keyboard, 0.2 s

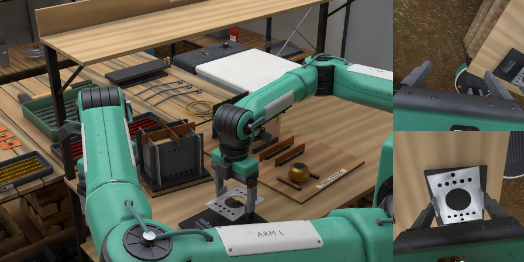R 75 742 1045, 2 100 0, 69 -1 -72, 93. L -174 595 823, 0 100 0, 58 0 81, 110. Base. Camera 820, -1 47 88, 100 2 0

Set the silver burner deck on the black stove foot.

R> a16 f3 s14 e4 x11
